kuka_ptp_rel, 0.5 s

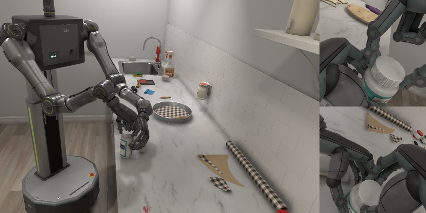R joints 43 2 81 13 -85 -7, 781 -114 1044, 0 1 -100, 92 39 0, 43, tips 16 24 148, 29 84 150, 7 84 149, -12 51 67, -26 50 60. L joints 49 -4 40 66 -50 -5, 783 -114 988, -22 -84 -50, -97 26 0, 56, tips 17 -16 148, 25 -90 149, 5 -91 149, -15 -86 145, -33 -87 130. Torso joints 891. Camera 1440 -909 1667, -48 78 -42, 83 55 8

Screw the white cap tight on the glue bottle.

R: PTP_REL {A1 3.80, A2 -9.06, A3 -7.26, A4 -35.37, A5 -8.45, A6 44.26}
R: GRIP(28.3)
R: SET_thumb({thumb_x 1.6, thumb_y 0.3, thumb_z 0.2})
L: PTP_REL {A1 0.07, A2 0.01, A3 -0.15, A4 0.07, A5 0.04, A6 -0.08}
L: GRIP(41.4)
